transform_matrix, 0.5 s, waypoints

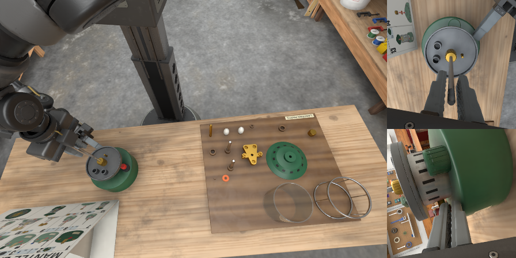R 473 -19 85, 35 89 -30, -11 -27 -95, 3. L 531 33 258, -1 0 -100, -100 2 1, 15. Base. Camera 651 413 735, -43 -13 -89, -17 98 -6
right matrix: 0.931 -0.112 0.346 0.473 -0.364 -0.275 0.890 -0.019 -0.005 -0.955 -0.297 0.085; gripper: 0.003
left matrix: -0.016 -1.000 -0.007 0.531 -1.000 0.016 -0.003 0.033 0.003 0.007 -1.000 0.258; gripper: 0.015
base: 0.000 0.000 0.000

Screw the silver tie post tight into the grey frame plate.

right matrix: 0.930 -0.117 0.348 0.474 -0.367 -0.283 0.886 -0.020 -0.005 -0.952 -0.306 0.082; gripper: 0.007
left matrix: 0.935 -0.355 0.001 0.533 -0.355 -0.935 0.000 0.032 0.001 0.000 -1.000 0.257
